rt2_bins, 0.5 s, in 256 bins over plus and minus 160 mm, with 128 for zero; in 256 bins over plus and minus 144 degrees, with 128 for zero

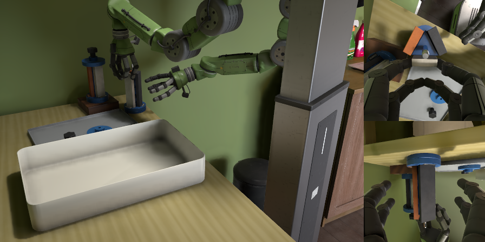R 499 109 81, 53 79 -31, -83 55 0, 115, tips 18 -66 147, 18 65 147, -18 65 147, -18 -65 146. L 537 213 153, 0 -2 -100, -100 -6 0, 34, tips 19 24 146, 18 -25 146, -18 -5 141, -18 6 141. Base. Camera -529 1033 580, 62 -66 -42, -73 -68 0

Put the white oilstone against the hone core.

0 128 128 128 128 128 128 23 128 128 128 128 128 128 128 128 128 128 128 128 128 128 128 128 128 128 170 128 149 134 129 100 137 128 113 134 128 143 134 128 128 128
